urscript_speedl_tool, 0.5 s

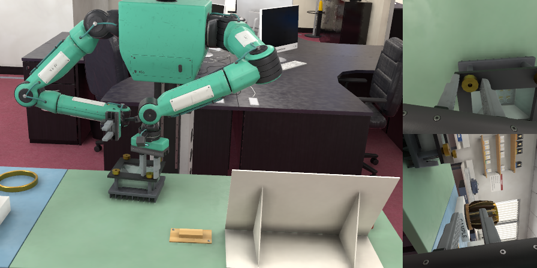R -321 680 1759, -13 0 -99, 0 -100 0, 30. L -135 705 1490, 0 100 0, -93 0 38, 34. Base. Camera 805, 1 35 93, 100 -4 0

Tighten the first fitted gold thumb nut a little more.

speedl(in_tool([0.000, 0.000, 0.000, 0.00, 0.00, 0.00]), a=5) # right
rq_move(186) # right
speedl(in_tool([-0.004, 0.002, -0.029, 0.00, -0.01, -0.79]), a=5) # left
rq_move(171) # left
set_base([0.000, 0.000, 0.000])
